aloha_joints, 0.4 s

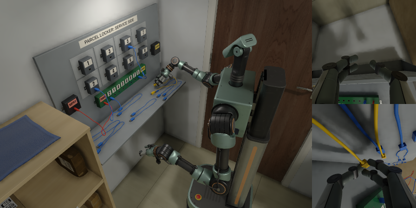R joints 33 37 70 76 -78 -136, 661 -375 865, 53 58 -61, -64 75 16, 1, tips 0 -10 144, 12 16 147, -12 1 142. L joints -14 16 122 30 -54 -116, 507 212 758, 74 -31 -59, 47 87 14, 26, tips 0 22 145, 12 -22 147, -12 -21 146. Torso joints 591. Base. Camera 46 999 1849, 32 -71 -62, -93 -38 -5
[-0.250, 0.274, 2.132, 0.523, -0.950, -2.033, 0.21, 0.000, 0.022, 0.145, 0.012, -0.022, 0.147, -0.012, -0.021, 0.146, 0.580, 0.644, 1.229, 1.323, -1.365, -2.368, 0.01, 0.000, -0.010, 0.144, 0.012, 0.016, 0.147, -0.012, 0.001, 0.142, 0.591, 0.000, 0.000, 0.000]

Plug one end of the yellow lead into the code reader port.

[-0.250, 0.274, 2.132, 0.523, -0.950, -2.033, 0.21, 0.000, 0.022, 0.145, 0.012, -0.022, 0.146, -0.012, -0.021, 0.146, 0.438, 0.674, 1.391, 1.485, -1.303, -2.616, 0.00, 0.000, 0.001, 0.139, 0.012, -0.003, 0.139, -0.012, 0.001, 0.142, 0.591, 0.000, 0.000, 0.000]
